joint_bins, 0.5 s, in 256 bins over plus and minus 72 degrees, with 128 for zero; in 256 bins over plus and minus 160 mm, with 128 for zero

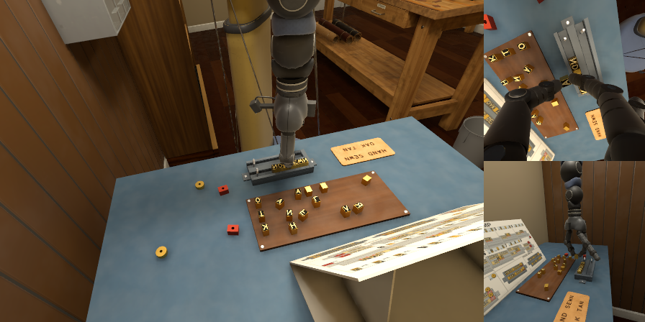R joints -6 111 -63 121 -20 -9 4, 238 -711 94, 0 0 -100, -15 99 0, 64, tips 0 -16 175, 15 16 178, -15 125 156. Torso joints 884. Base. Camera 353 -1179 528, -34 65 -68, 92 38 -10

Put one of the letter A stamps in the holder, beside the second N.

127 126 119 129 138 124 124 82 128 128 128 128 128 128 128 128 128 128 128 128 128
